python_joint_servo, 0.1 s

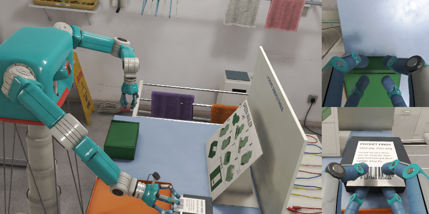R joints 70 57 -120 73 -38 -44 -66, 652 -444 79, 97 -2 -26, -20 -72 -67, 30, tips 0 -21 123, 21 0 123, 0 22 123, -22 0 123. L joints 63 41 -60 110 -105 98 122, 403 142 137, 0 2 -100, 70 71 1, 30, tips 0 22 123, 22 0 123, 0 -21 123, -21 0 123. Torso joints 561. Base. Camera 574 -1538 1087, -1 87 -49, 99 6 9
right.servo_j([1.219, 0.991, -2.103, 1.281, -0.658, -0.769, -1.152])
right.gripper.move(0.030)
right.move_thumb(0.000, -0.021, 0.123)
right.move_index(0.021, 0.000, 0.123)
right.move_middle(0.000, 0.022, 0.123)
right.move_ring(-0.022, 0.000, 0.123)
left.servo_j([1.099, 0.710, -1.054, 1.920, -1.839, 1.712, 2.132])
left.gripper.move(0.030)
left.move_thumb(0.000, 0.022, 0.123)
left.move_index(0.022, 0.000, 0.123)
left.move_middle(0.000, -0.021, 0.123)
left.move_ring(-0.021, 0.000, 0.123)
torso.move(0.561)
base.move(0.000, 0.000, 0.000)

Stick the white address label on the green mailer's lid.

right.servo_j([1.219, 0.989, -2.101, 1.273, -0.659, -0.765, -1.150])
right.gripper.move(0.023)
right.move_thumb(0.000, -0.017, 0.123)
right.move_index(0.016, 0.000, 0.123)
right.move_middle(0.000, 0.019, 0.123)
right.move_ring(-0.019, 0.000, 0.123)
left.move_index(0.022, 0.000, 0.124)
left.move_middle(0.000, -0.022, 0.124)
left.move_ring(-0.022, 0.000, 0.123)
